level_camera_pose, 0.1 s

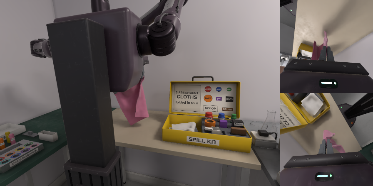R 8 104 931, 11 99 -13, -78 1 -63, 3. L -173 199 963, 42 90 8, -12 -3 99, 3. Base. Camera 450, -1 22 98, 100 5 0
R502526483511599487422501437003 L457550491542590508488497599003 B500500500

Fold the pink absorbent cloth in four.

R502529481513599489431500428000 L455548489535594505495497600000
